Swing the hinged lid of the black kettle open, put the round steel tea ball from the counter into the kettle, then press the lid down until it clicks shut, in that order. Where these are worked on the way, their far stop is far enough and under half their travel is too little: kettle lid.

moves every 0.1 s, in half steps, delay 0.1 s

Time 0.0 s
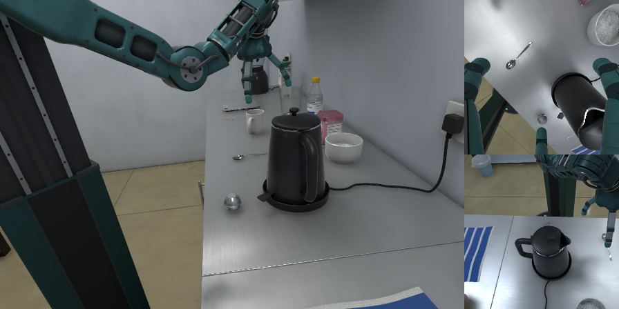C526 R517543446512599507551500414148t500416653i573542653m427542653e471517393

hold
R500498493501504502500t500506500i495497500m505497500
R497496482502512503500t500512500i490494500m510494500
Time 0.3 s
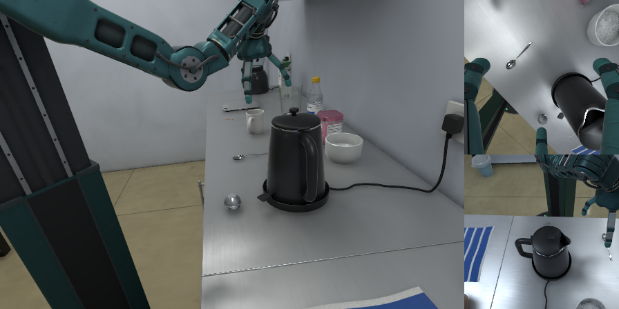C526 R517543446512599507551500414148t500416653i573542653m427542653e471517393

R495492469505520504500t500511500i490494500m510494500
R494488457508526504500t500509500i491495500m509495500
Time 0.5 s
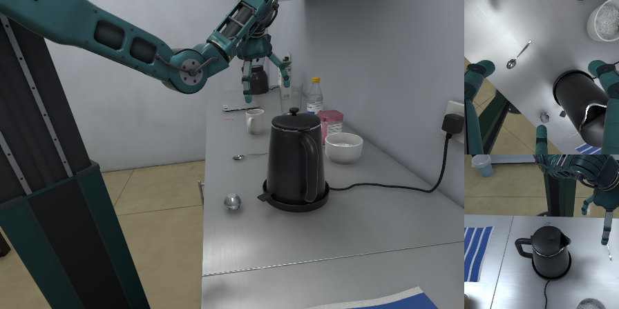C526 R517542443511599508546502411134t500425653i565538653m435538653e471518392

R496482449511530502500t500506500i491495500m509495500
R497478441513532501500t500505500i491495500m509495500
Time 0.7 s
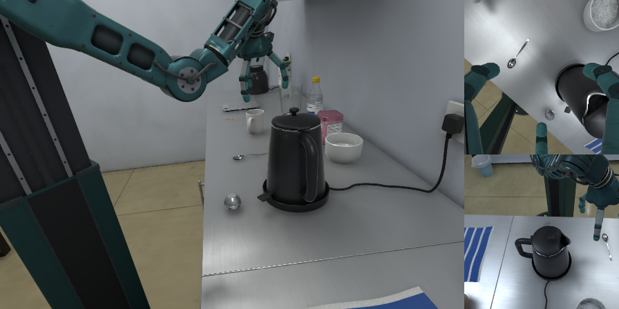C526 R516541438511599510536506407123t500430653i560535653m440535653e470522389

R501476436514532500500t500505500i491495500m509495500
R505474435518532497500t500507500i491495500m509495500
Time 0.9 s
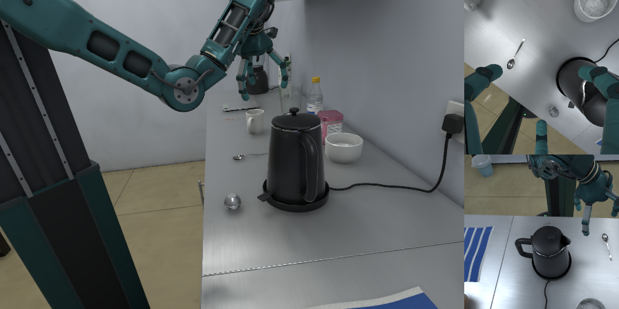C526 R516538432512598514524511404112t500433653i555532653m445532653e469526384

R505474435518530494500t500508500i491495500m509495500
R505474435517530493500t500508500i490494500m510494500
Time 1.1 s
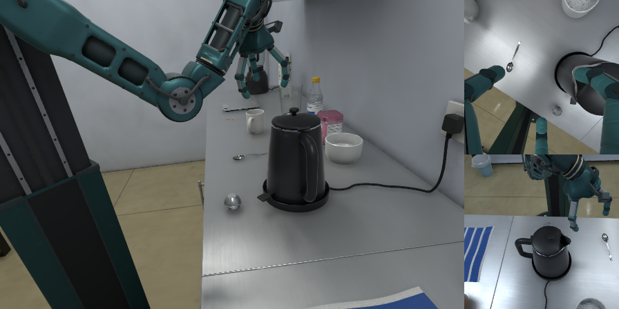C526 R517535425516597519513517402101t500437653i549529653m451529653e468529379

R506474437517530493500t500508500i490494500m510494500
R506474437516532491500t500508500i490494500m510494500
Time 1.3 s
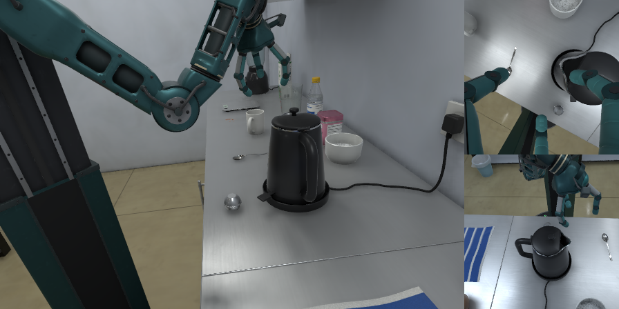C526 R518532418521595524503524403089t500442653i544525653m456525653e467532374

R506478439514532492500t500508500i490494500m510494500
R507480444515530494500t500509500i489494500m511494500
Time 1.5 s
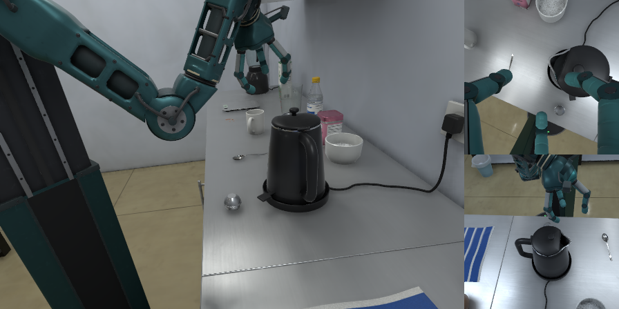C526 R518530411527592526492530405077t500447653i538522653m462522653e465535370

R509484447517530496500t500512500i489494500m511494500
R512488452517532496500t500512500i490494500m510494500
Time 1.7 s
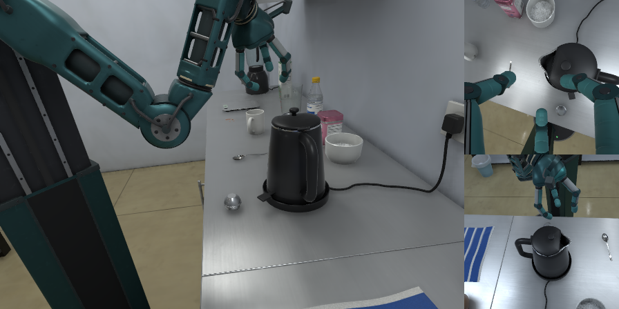C526 R519527405532590529482536408063t500453653i532518653m468518653e464537366

R515494460516530498500t500513500i495497500m505497500
R518500470516528501500t500513499i496498499m504498499
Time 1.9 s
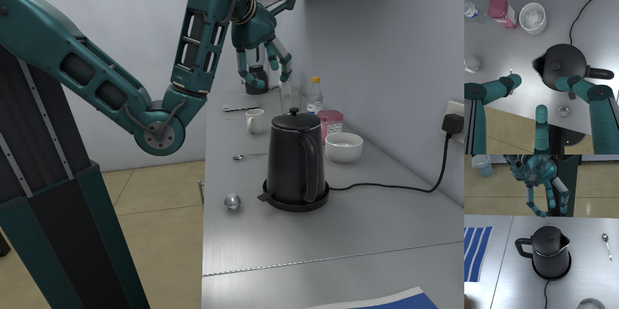C526 R521526401537588531472542414049t500461653i526515653m474515653e462539362

R521510478512524504500t500505499i493496498m507496498
R522516487509520506500t500512495i482490492m518490492
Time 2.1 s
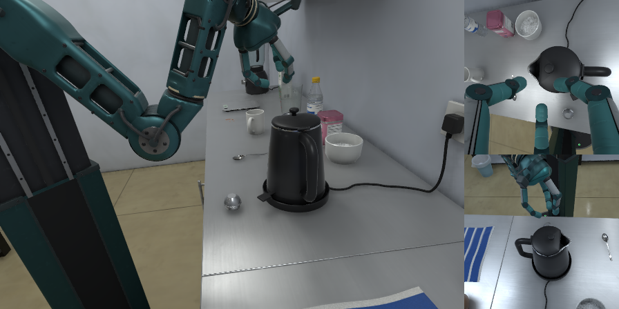C526 R523526398539586532463546419041t500469653i524514653m476514653e460541360

R521522495507516507500t500503500i500500501m499500500
R518524502506512505500t500507499i495497498m505497498
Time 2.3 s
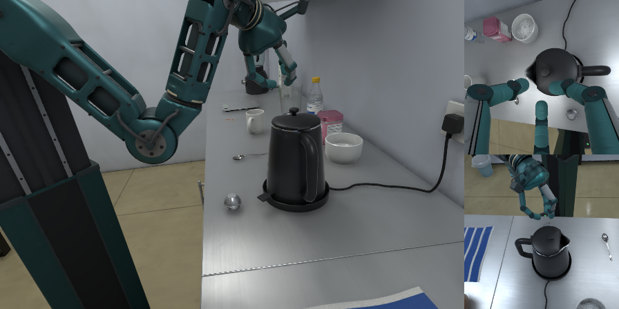C526 R525528396539586532457548424023t500474650i514508649m486508649e459542359

R512520504502508503500t500498503i509505504m491505504
hold
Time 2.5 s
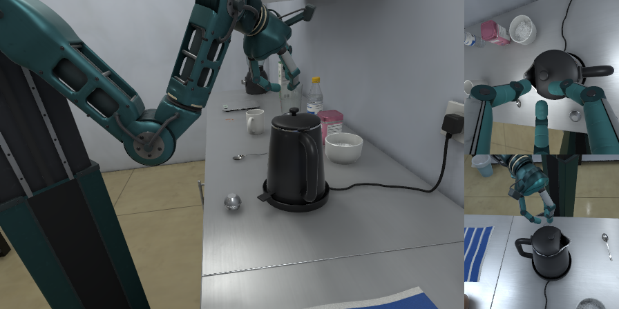C526 R527531397538587532453548426025t500476651i516509650m483510650e458542359

Rt500497501
hold
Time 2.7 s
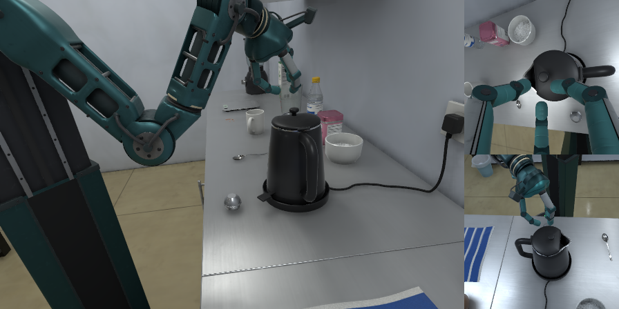C526 R528532397539587532452548427033t500474653i521512652m479512652e457543360

hold
R505510504
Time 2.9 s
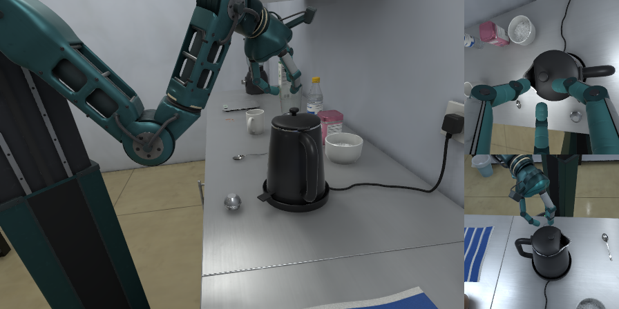C526 R527532397539587532452548427036t500473652i522513653m478513652e457543360

R514528512
R517542517
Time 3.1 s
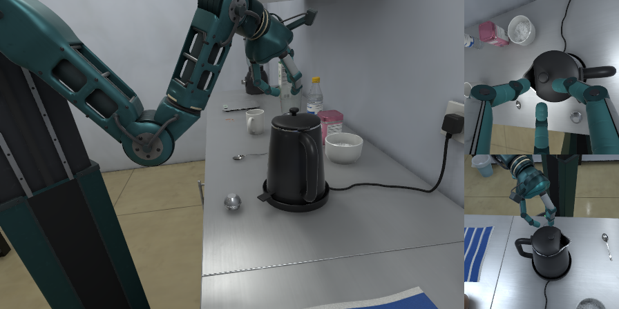C526 R528533397538587532452548427036t500473652i522513653m478513653e457543360

R518548519
R516548516
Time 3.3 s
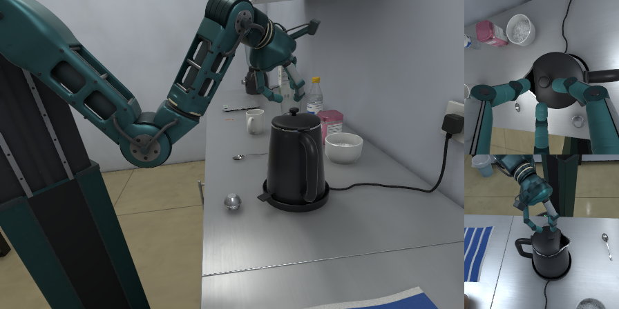C526 R530538399538587532452548427036t500473652i522513653m477513653e455544360

R513544511
R506534505
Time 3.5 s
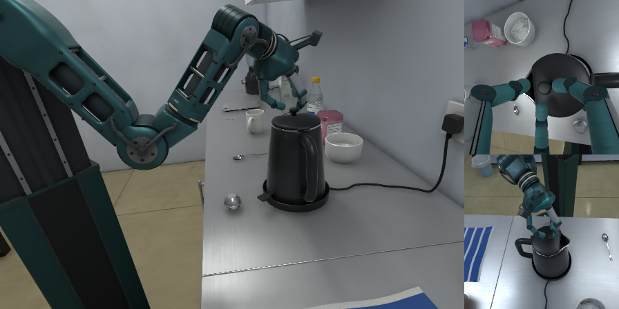C526 R532543401538587531452548427036t500473652i522513653m477513653e453545361

R504524502
R501514502
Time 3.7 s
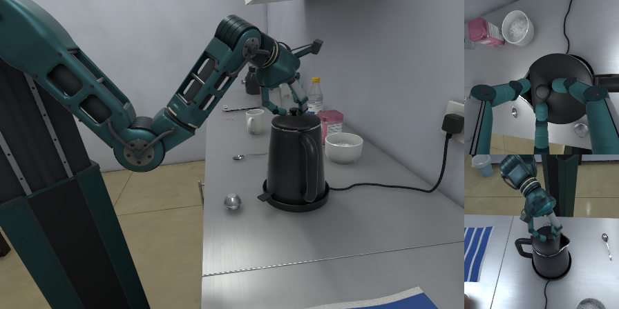C526 R533547402538587531452548427036t500473652i522513653m477513653e451546361

hold
Rm498501501
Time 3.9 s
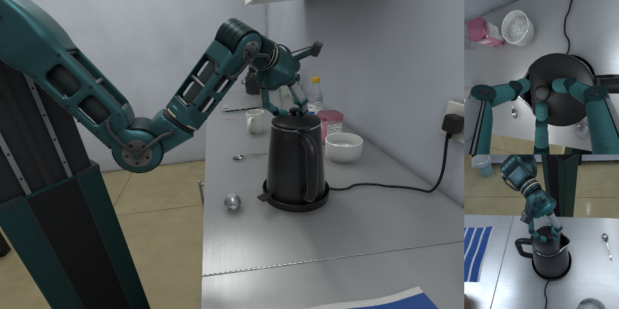C526 R533548402539587532452548427035t500473652i522513653m479512652e451546360

R503504500m497502501
Ri499499500m498501501
Rt500506500i494497500m504498501
Rt500511500i489494500m509495501
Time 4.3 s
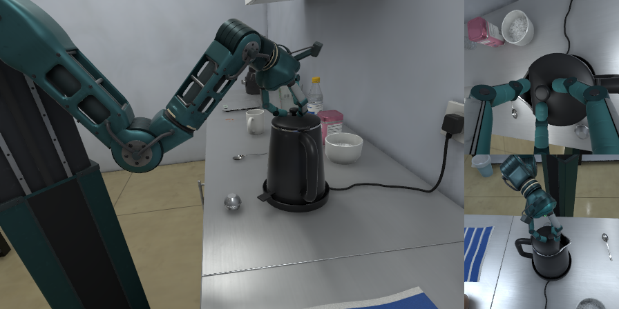C526 R533548402539587532452548427035t500473652i522513653m479512652e450546360

Rt500512500m509495501
Rt500505500i497498499m504498500
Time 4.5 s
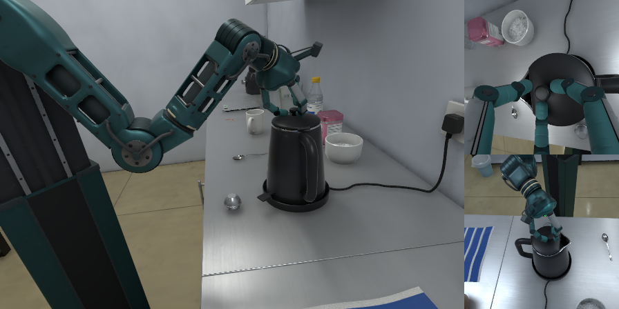C526 R533548402539587532452548427025t500478652i518510653m483510652e450546361

Rt500500499i496498498
Rt500506497i488493494m509495495
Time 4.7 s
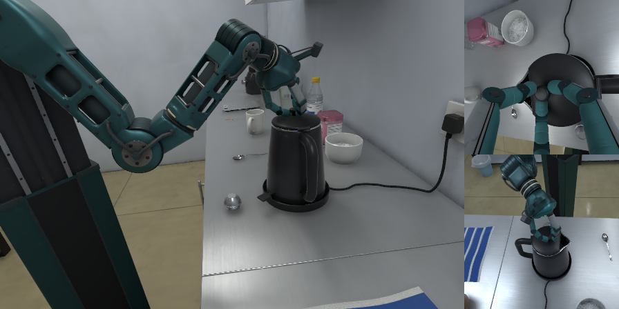C526 R533548402539587532452548427020t500482653i517510654m485509653e450546360

Rt500512494i481489490m515491491
Rt500515493i478487487m519489488
R500498500506500501500
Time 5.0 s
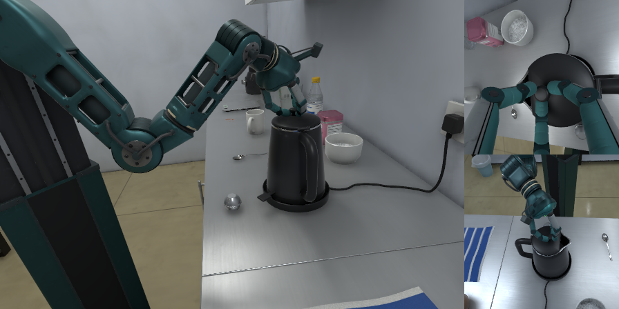C526 R533548402539587531452548427017t500483652i515509653m486508652e450546360

R500492497511500502500
R500486493517500503500
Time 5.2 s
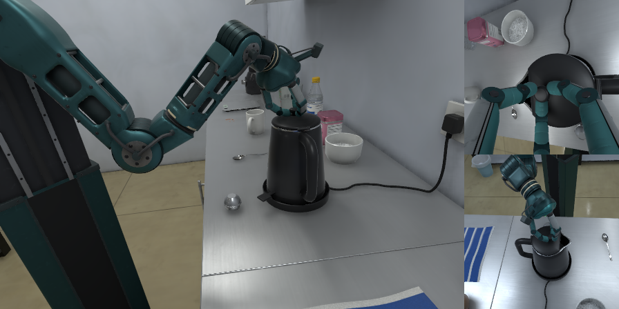C526 R533548402539586533452549427017t500484652i515509653m486508652e450546360

R500482490522502504500
R501480487529502506500
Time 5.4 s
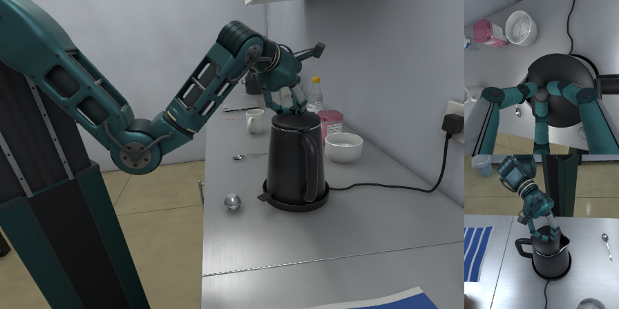C526 R533547401538585538451553430016t500484652i515509653m486508652e450547359

R501480484532500507500
R500478480535500507500
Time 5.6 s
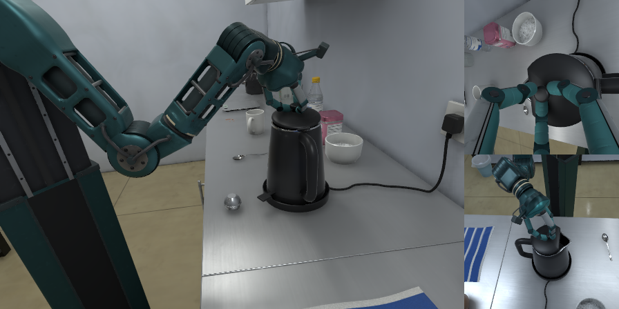C526 R533545400536581546450559437017t500484652i515509653m486508652e450547357

R501480477535502507500
R503482476535500507500
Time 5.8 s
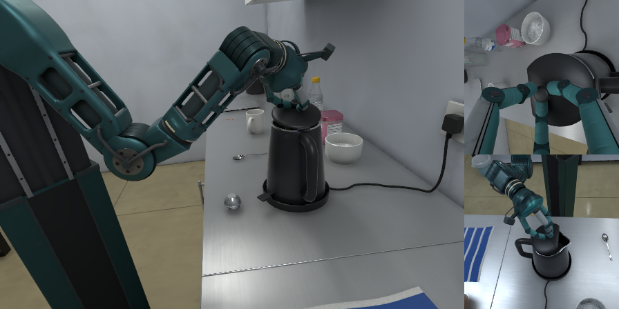C526 R533542398534575556448565445017t500484652i515509653m486508652e449547354

R503484476535500507500
R501484474535500507500
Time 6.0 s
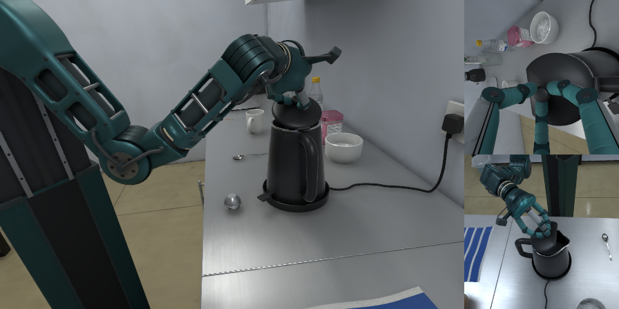C526 R533540396532568566446571454017t500484652i515509653m486508652e449548352

R502486472535500507500
R502490472535500507500
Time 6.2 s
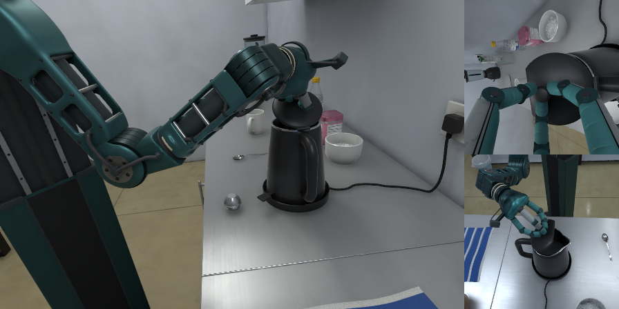C526 R534538394531559574444575464017t500484652i515509653m486508652e448548350

R502492472533500506500
R502494472533498506500
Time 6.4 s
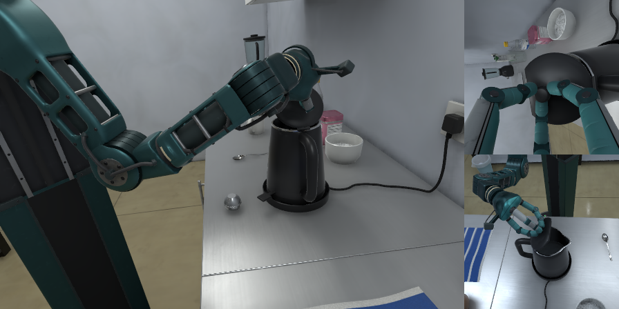C526 R534537391529549582443578474017t500484652i515509653m486508652e447548348

R502496469535498507500
R502498472532498507500
